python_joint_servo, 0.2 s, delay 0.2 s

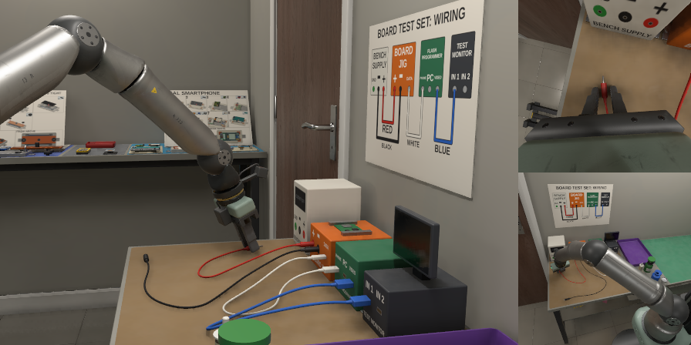R joints 33 57 -24 81 23 26 9, 477 -533 15, 12 -36 -92, -95 -32 0, 22. Torso joints 471. Camera -654 -332 365, 97 -19 -16, -19 -98 0
arm.servo_j([0.571, 0.998, -0.425, 1.413, 0.404, 0.446, 0.164])
arm.gripper.move(0.022)
torso.move(0.471)

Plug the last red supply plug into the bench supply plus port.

arm.servo_j([0.571, 1.001, -0.425, 1.409, 0.404, 0.447, 0.165])
arm.gripper.move(0.000)
